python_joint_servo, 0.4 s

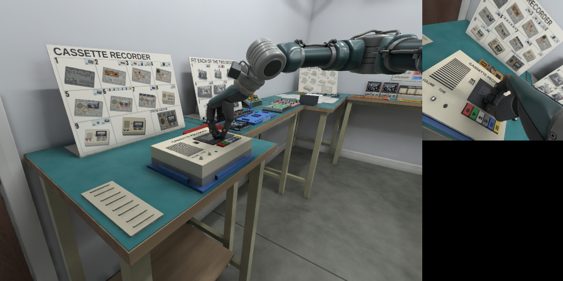R joints 98 58 -99 120 59 -67 65, 527 -148 78, 0 1 -100, 100 9 0, 5, tips 15 37 124, 24 57 125, 6 57 125, -10 40 60, -21 40 54. Torso joints 554. Base. Camera 180 279 253, 62 -70 -34, -74 -67 3
arm.servo_j([1.705, 1.018, -1.731, 2.103, 1.037, -1.161, 1.128])
arm.gripper.move(0.005)
arm.move_thumb(0.015, 0.037, 0.124)
arm.move_index(0.024, 0.057, 0.125)
arm.move_middle(0.006, 0.057, 0.125)
arm.move_ring(-0.010, 0.040, 0.060)
arm.move_little(-0.021, 0.040, 0.054)
torso.move(0.554)
base.move(0.000, 0.000, 0.000)

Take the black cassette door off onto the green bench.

arm.servo_j([1.732, 1.016, -1.748, 2.101, 1.052, -1.159, 1.128])
arm.gripper.move(0.000)
arm.move_thumb(0.017, 0.053, 0.118)
arm.move_index(0.022, 0.050, 0.122)
arm.move_middle(0.005, 0.049, 0.122)
arm.move_ring(-0.010, 0.041, 0.058)
arm.move_little(-0.021, 0.040, 0.053)
torso.move(0.555)
